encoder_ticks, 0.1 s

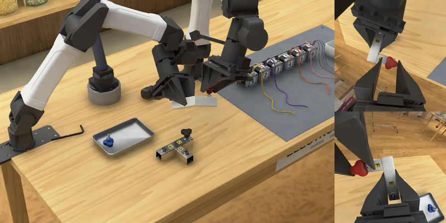R joints 76 39 77 77 152 -100, 324 61 145, 84 -31 -46, -14 -92 36, 25. L joints 21 7 89 70 70 23, 335 119 169, 10 -40 -91, 3 92 -39, 40. Camera 1216 -700 986, -63 49 -60, 60 80 2
2915,2486,2928,2919,3780,913,25,2282,2132,3055,2841,2849,2306,40

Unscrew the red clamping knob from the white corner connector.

2915,2486,2928,2919,3780,913,15,2328,2154,3007,2881,2923,2225,36
